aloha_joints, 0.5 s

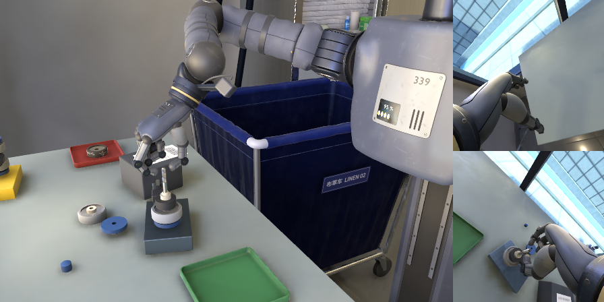R joints 112 53 -112 121 63 -66 74, 526 -193 142, 0 0 -100, 100 2 0, 13, tips 17 27 107, 18 66 108, 6 45 64, -10 42 57, -22 41 52. L joints 41 64 -6 122 67 -102 31, 466 362 229, 0 0 -100, -100 0 0, 96, tips 15 12 123, 21 -106 124, 4 -106 125, -13 -107 122, -28 -104 102. Torso joints 633. Base. Camera 764 430 465, -48 -79 -39, -85 52 -1
[0.715, 1.113, -0.098, 2.124, 1.164, -1.789, 0.547, 1.00, 0.015, 0.012, 0.123, 0.021, -0.106, 0.124, 0.004, -0.106, 0.125, -0.013, -0.107, 0.122, -0.028, -0.104, 0.102, 1.960, 0.924, -1.953, 2.105, 1.108, -1.154, 1.293, 0.13, 0.017, 0.027, 0.107, 0.018, 0.066, 0.108, 0.006, 0.045, 0.064, -0.010, 0.042, 0.057, -0.022, 0.041, 0.052, 0.633, 0.000, 0.000, 0.000]

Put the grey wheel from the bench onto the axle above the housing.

[0.717, 1.113, -0.098, 2.123, 1.166, -1.790, 0.547, 1.00, 0.015, 0.012, 0.123, 0.021, -0.106, 0.124, 0.004, -0.106, 0.125, -0.013, -0.107, 0.122, -0.028, -0.104, 0.102, 2.025, 0.924, -1.930, 2.095, 1.197, -1.190, 1.246, 0.13, 0.017, 0.028, 0.107, 0.018, 0.066, 0.108, 0.006, 0.044, 0.073, -0.010, 0.040, 0.065, -0.022, 0.040, 0.058, 0.632, 0.000, 0.000, 0.000]
